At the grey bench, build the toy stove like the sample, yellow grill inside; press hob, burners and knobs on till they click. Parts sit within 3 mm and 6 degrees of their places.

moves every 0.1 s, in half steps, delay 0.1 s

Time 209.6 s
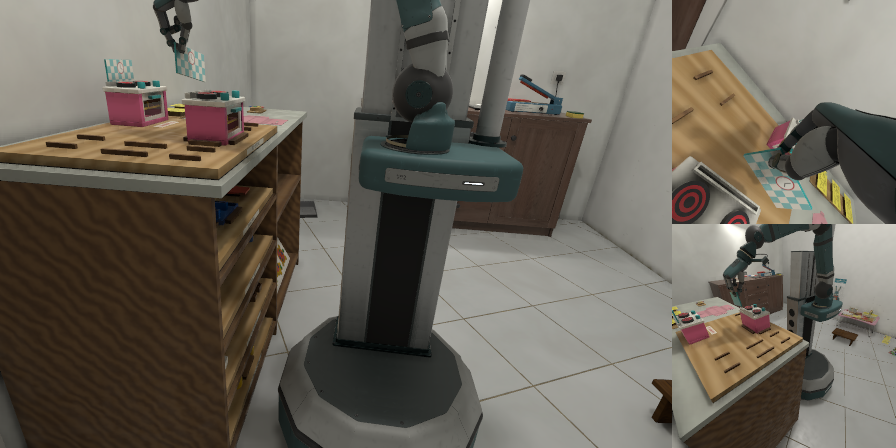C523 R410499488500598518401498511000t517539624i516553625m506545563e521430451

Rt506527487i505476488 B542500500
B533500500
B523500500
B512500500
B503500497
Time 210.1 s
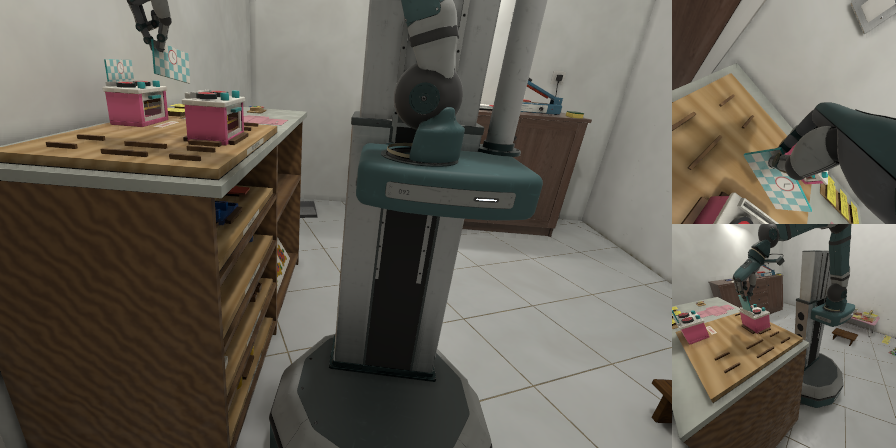C523 R408499468500598518401498511000t517539624i516553625m506545563e519430430

B500500487
B500500473
B500500458
R500500500 B500500445
R500500504 B500500435
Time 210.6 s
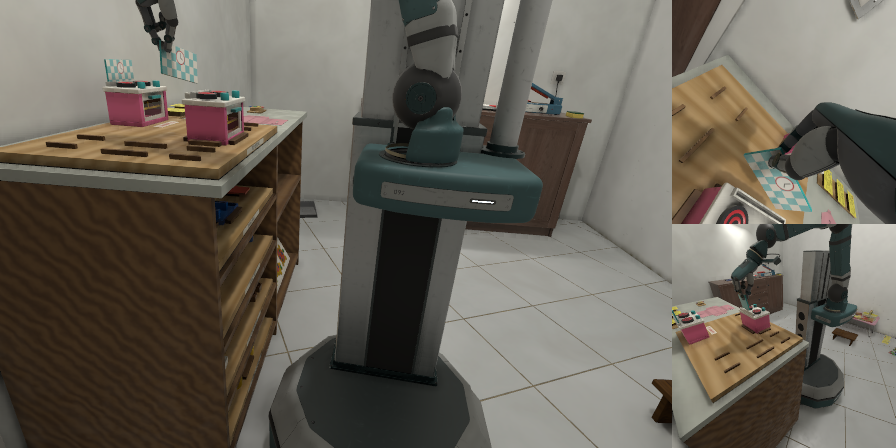C523 R410499476502598518402498518000t517539624i516553625m506545563e518430431

Rt505527487 B500500430
B500500428
B500500429
B500500433
B500500441
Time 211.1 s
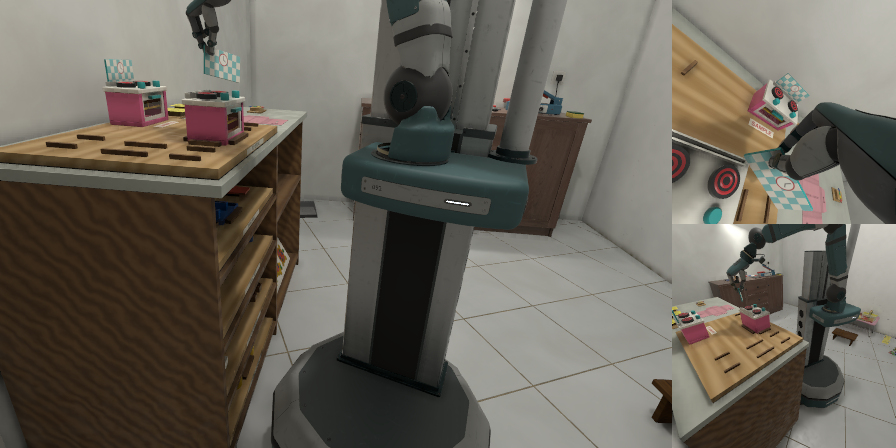C523 R425499509506598517410498543000t517539624i516553625m506545563e518430437

B500500451
B500500464
R501500498 B500500479
hold
R498498499
